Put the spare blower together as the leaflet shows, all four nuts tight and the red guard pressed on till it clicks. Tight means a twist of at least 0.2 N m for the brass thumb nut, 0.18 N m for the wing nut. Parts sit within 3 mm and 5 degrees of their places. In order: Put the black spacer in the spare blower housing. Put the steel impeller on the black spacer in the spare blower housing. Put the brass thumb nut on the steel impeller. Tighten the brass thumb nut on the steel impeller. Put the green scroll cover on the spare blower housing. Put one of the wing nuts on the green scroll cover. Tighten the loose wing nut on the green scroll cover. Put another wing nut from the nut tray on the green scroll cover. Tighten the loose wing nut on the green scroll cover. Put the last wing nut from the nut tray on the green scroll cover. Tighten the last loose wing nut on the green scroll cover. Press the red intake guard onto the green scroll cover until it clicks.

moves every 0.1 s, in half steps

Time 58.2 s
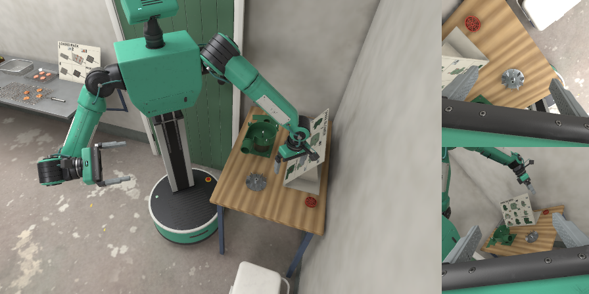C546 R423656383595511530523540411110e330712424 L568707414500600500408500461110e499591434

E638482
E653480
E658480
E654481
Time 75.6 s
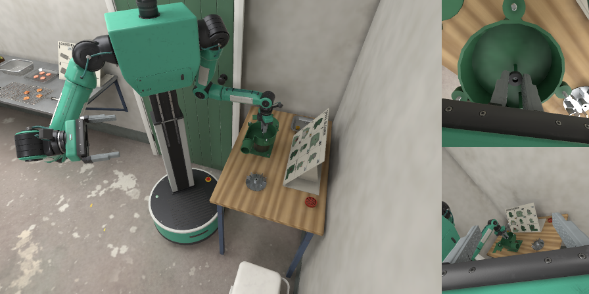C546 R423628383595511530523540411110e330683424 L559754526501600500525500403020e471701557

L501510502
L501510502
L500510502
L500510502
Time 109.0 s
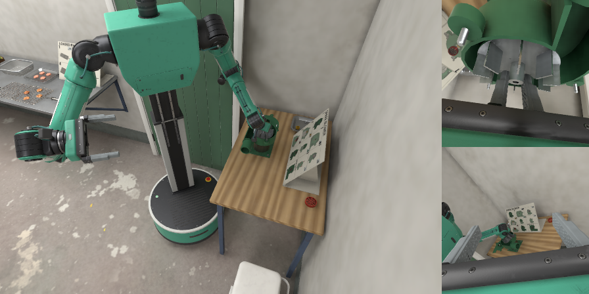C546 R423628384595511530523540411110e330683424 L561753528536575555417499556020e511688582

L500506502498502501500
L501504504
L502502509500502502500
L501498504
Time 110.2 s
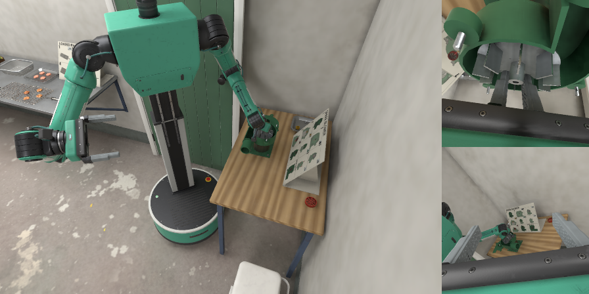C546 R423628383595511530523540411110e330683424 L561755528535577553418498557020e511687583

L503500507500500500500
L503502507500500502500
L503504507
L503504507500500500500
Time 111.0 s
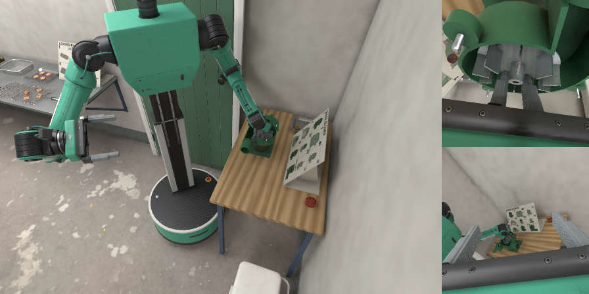C546 R423628383595511530523540411110e330683424 L561756528534579551418498558020e510686583

L503504507
L503506507498498501500
hold
L503504507
L501500502
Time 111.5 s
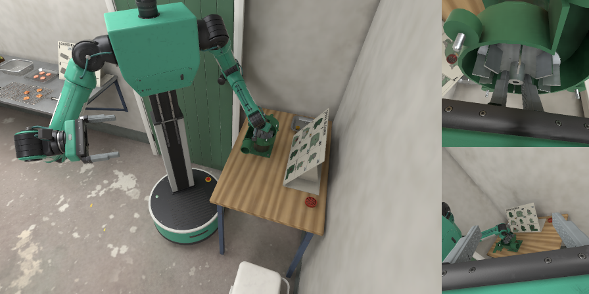C546 R423628383595511530523540411110e330683424 L561756528533580551418498557020e510686583

hold
hold
hold
hold
L501482502501500496500
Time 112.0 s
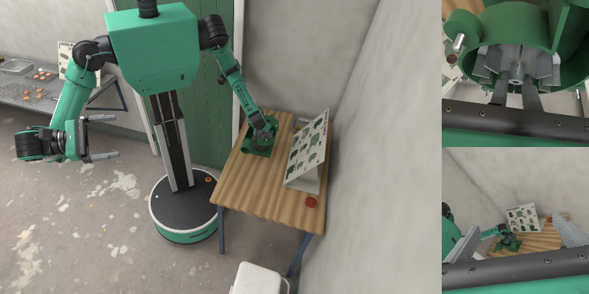C546 R423628383595511530523540411110e330683424 L561756528533580551418498557020e510687583

L501466502503498495500
L500460502506498493500
L500466502506500493500
L500478500
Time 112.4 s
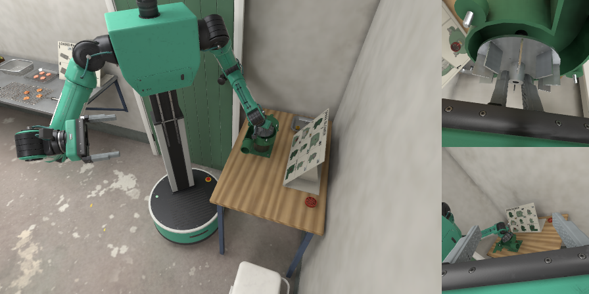C546 R423628384595511530523540411110e330683424 L561748528536576554417500557020e511686584

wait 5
L498500501
hold
hold
L500498502
hold
hold
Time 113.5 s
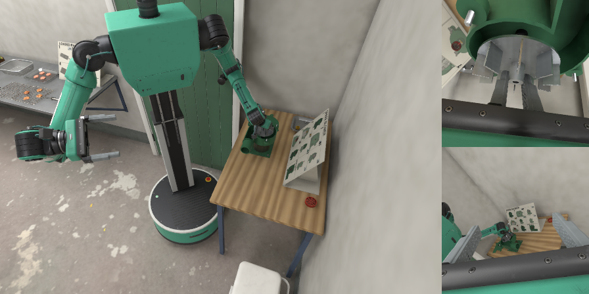C546 R423628384595511530523540411110e330683424 L561748528536576554418500557020e511686584

L498502501
L498508501
L500510502
L500510502
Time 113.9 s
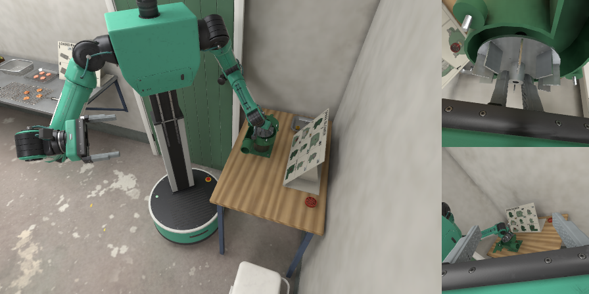C546 R423628384595511530523540411110e330683424 L561750528536576554418500557020e511686584

L500508502
L500508502
L500508502
L498508501
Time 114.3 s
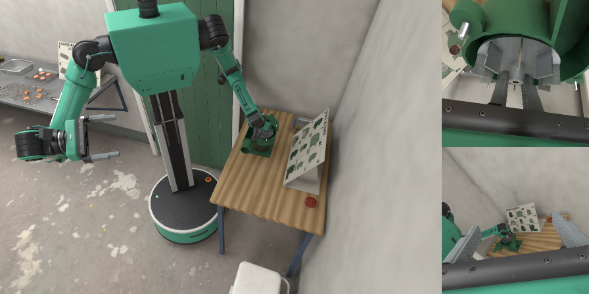C546 R423628384595511530523540411110e330683424 L561752528536576554418500557020e511686583

L498508501
L500510502
L500510502
L500512502
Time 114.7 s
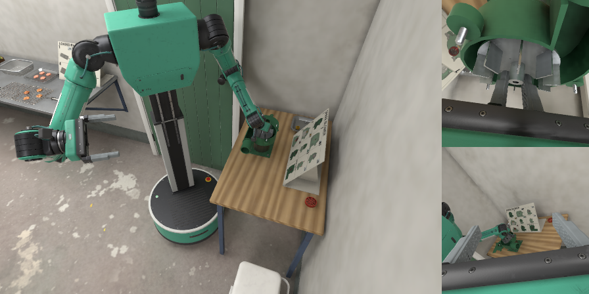C546 R422628384595511530523540411110e330683424 L561753528537576554417500556020e511687583

L500498502
hold
hold
hold
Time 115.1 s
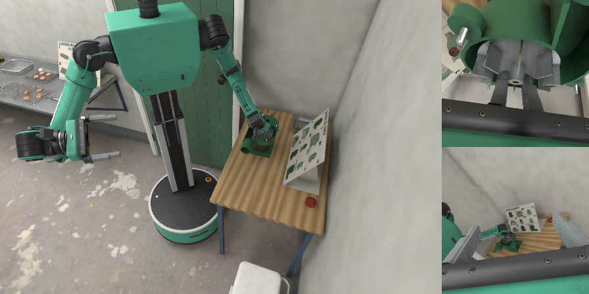C546 R423628383595511530523540411110e330683424 L561753528536576554418500557020e511687583

hold
hold
hold
hold
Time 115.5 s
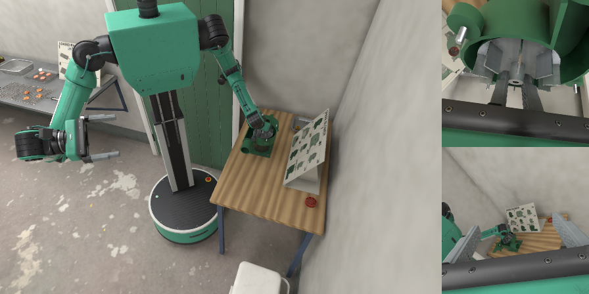C546 R423628384595511530523540411110e330683424 L561753528536576554418500557020e511687583

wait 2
L498500501
hold
L500504500
L500508502
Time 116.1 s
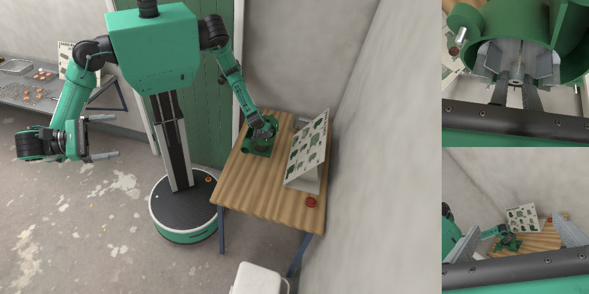C546 R423628384595511530523540411110e330683424 L561753528537576554417500556020e511687583

L500498502500500500500
hold
hold
hold
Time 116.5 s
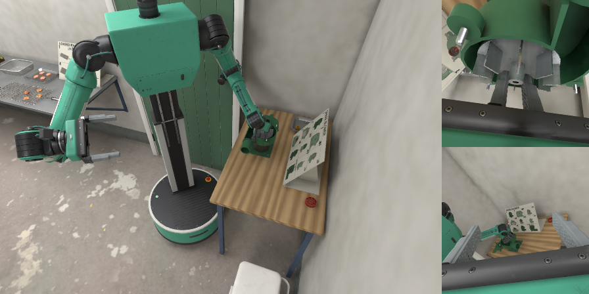C546 R423628383595511530523540411110e330683424 L561753528537576554417500556020e511687583

L498498501
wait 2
L500500502
L500502502
L500504502
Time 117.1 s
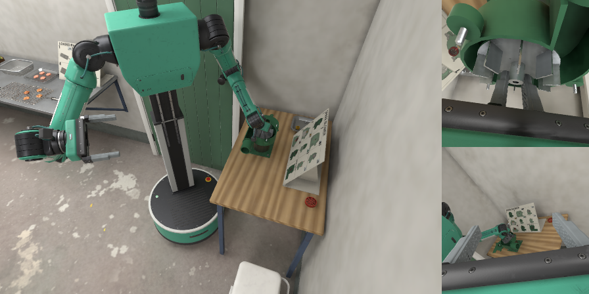C546 R423628384595511530523540411110e330683424 L561753528537576554417500556020e511687583

hold
hold
hold
L500504502498500501500
L500504500
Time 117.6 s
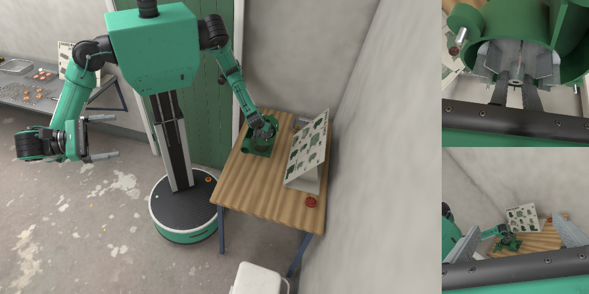C546 R423628383595511530523540411110e330683424 L561753528537576554417500556020e511687583

hold
L498504501
hold
hold
L499504504
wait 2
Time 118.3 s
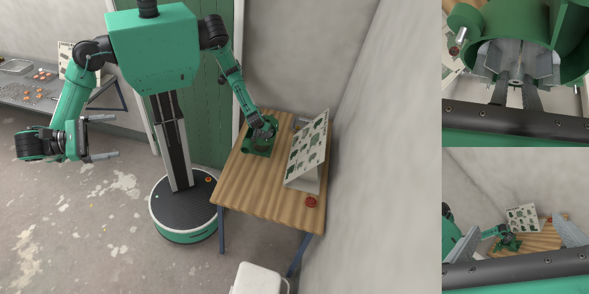C546 R423628383595511530523540411110e330683424 L561753528537576553417500556020e511687583

L501502502
L503504503
L502504500
hold
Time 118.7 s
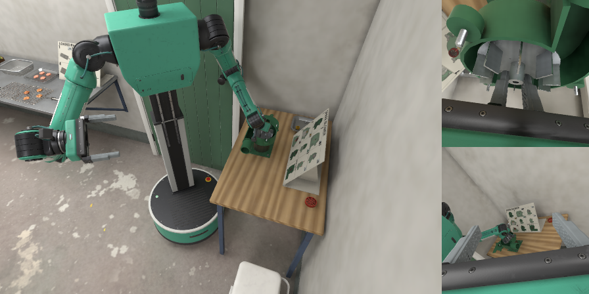C546 R423628384595511530523540411110e330683424 L561754528536576553417500556020e511687583

hold
L500500502
L500502502502500500500
L500504502
L500506502
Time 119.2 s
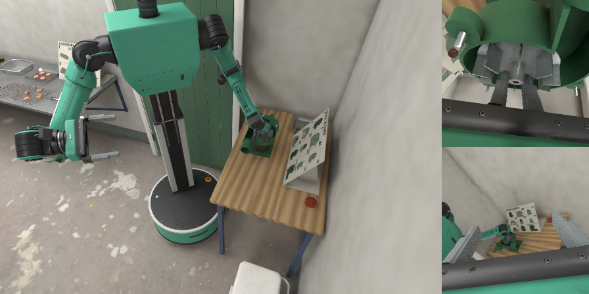C546 R423628383595511530523540411110e330683424 L561754528536576554417499556020e511687582

L500504502
L500502502
L500502502501498502500
L500504502
